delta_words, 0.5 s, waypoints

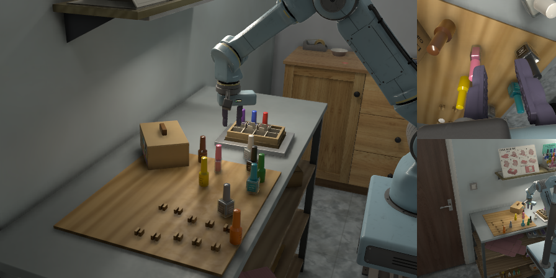R 63 495 1231, 0 100 0, 99 0 16, 28. Base. Camera 634, 1 41 91, 100 -2 0

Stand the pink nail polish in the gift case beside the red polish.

R left 36 down 21 near 51 cw 11 B500500500
